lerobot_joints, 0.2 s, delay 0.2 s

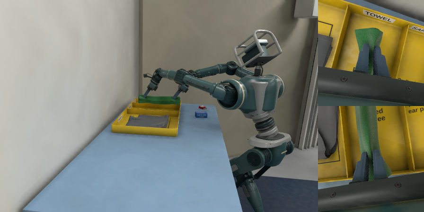R joints 113 -16 -115 57 -64 44 20, 538 230 127, 36 45 -82, 77 -64 -1, 10. L joints 107 29 -118 48 83 -73 -110, 688 394 128, 35 42 -84, 77 -64 0, 10. Torso joints 265. Base. Camera -863 1419 555, 77 -58 -26, -59 -80 2
{"right_j1.pos": 113.1, "right_j2.pos": -16.4, "right_j3.pos": -115.0, "right_j4.pos": 57.2, "right_j5.pos": -64.4, "right_j6.pos": 44.4, "right_j7.pos": 20.0, "right_grip.pos": 9, "left_j1.pos": 107.2, "left_j2.pos": 28.8, "left_j3.pos": -118.3, "left_j4.pos": 47.8, "left_j5.pos": 83.2, "left_j6.pos": -73.0, "left_j7.pos": -109.8, "left_grip.pos": 9, "t1.pos": 265.5, "forward.pos": 0.0, "left.pos": 0.0, "turn_left.pos": 0.0}

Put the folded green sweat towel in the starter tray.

{"right_j1.pos": 109.5, "right_j2.pos": -22.6, "right_j3.pos": -116.3, "right_j4.pos": 47.4, "right_j5.pos": -64.6, "right_j6.pos": 45.8, "right_j7.pos": 20.6, "right_grip.pos": 2, "left_j1.pos": 102.9, "left_j2.pos": 26.3, "left_j3.pos": -116.5, "left_j4.pos": 38.0, "left_j5.pos": 84.1, "left_j6.pos": -68.8, "left_j7.pos": -118.3, "left_grip.pos": 1, "t1.pos": 265.5, "forward.pos": -0.1, "left.pos": 0.0, "turn_left.pos": 0.0}
